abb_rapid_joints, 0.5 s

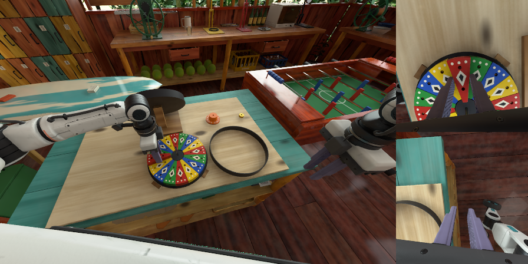R joints 95 74 -95 121 -89 89 128, 373 -330 161, 0 0 -100, -99 -14 0, 25. L joints 65 49 -77 110 73 -90 -11, 421 213 64, 0 0 -100, 94 35 -1, 34. Torso joints 392. Base. Head 7 49. Camera 148 9 558, 65 8 -75, 12 -99 0
T_ROB_R: MoveAbsJ [94.8,74.5,-94.7,121.0,-88.7,89.2,128.3], vmax, fine, tool0;
T_ROB_R: g_MoveTo 24.6;
T_ROB_L: MoveAbsJ [65.5,48.7,-77.0,109.5,73.4,-89.8,-10.6], vmax, fine, tool0;
T_ROB_L: g_MoveTo 33.7;
Set_torso [391.9];
Set_base [0.0,0.0,0.0];
Set_head [6.9,48.8];

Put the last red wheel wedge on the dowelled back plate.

T_ROB_R: MoveAbsJ [91.7,67.0,-94.9,113.7,-90.8,86.3,108.2], vmax, fine, tool0;
T_ROB_L: MoveAbsJ [65.2,48.5,-77.2,109.3,72.9,-89.8,-10.8], vmax, fine, tool0;
T_ROB_L: g_MoveTo 44.7;
